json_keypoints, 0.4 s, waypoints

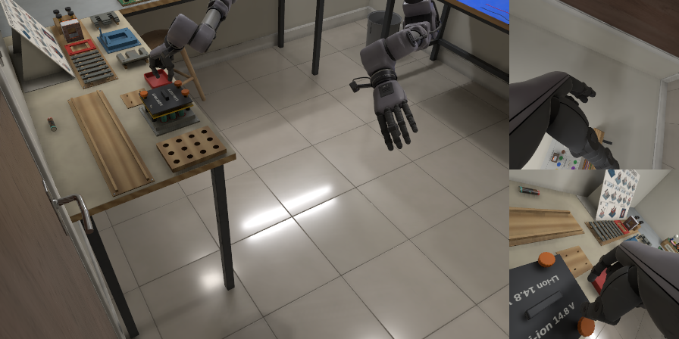R 229 -455 925, -3 0 -100, -26 -97 1, 20, tips 15 22 124, 23 70 126, 5 43 74, -11 40 66, -27 37 60. L 481 332 1040, 34 53 -78, -92 2 -39, 96, tips 15 12 123, 26 -105 124, 5 -106 125, -16 -106 122, -40 -102 103. Base. Camera 1427 305 1778, -68 -25 -69, -32 95 -2
{"right": {"points": [232.2, -454.9, 1045.3, 234.2, -435.7, 925.2, 224.1, -474.0, 925.5], "thumb": [14.7, 22.3, 124.3], "index": [22.6, 70.5, 125.8], "middle": [5.0, 43.4, 74.2], "ring": [-11.3, 40.1, 65.9], "little": [-27.0, 37.3, 59.6]}, "left": {"points": [440.0, 268.8, 1133.7, 427.2, 333.5, 1017.8, 534.1, 331.0, 1062.7], "thumb": [15.0, 12.0, 123.1], "index": [25.9, -105.4, 124.4], "middle": [5.0, -106.2, 125.3], "ring": [-16.1, -106.3, 121.7], "little": [-39.7, -102.0, 103.2]}, "base": [0.0, 0.0, 0.000]}

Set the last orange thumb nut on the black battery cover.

{"right": {"points": [243.0, -496.6, 1045.2, 237.4, -478.7, 925.1, 244.4, -517.6, 925.5], "thumb": [14.7, 22.3, 124.5], "index": [22.0, 70.4, 126.2], "middle": [5.0, 43.4, 74.3], "ring": [-11.4, 40.1, 65.4], "little": [-27.2, 37.3, 59.1]}, "left": {"points": [439.8, 268.5, 1133.2, 426.9, 333.1, 1017.4, 533.9, 330.6, 1062.2]}, "base": [0.0, -0.1, 0.000]}
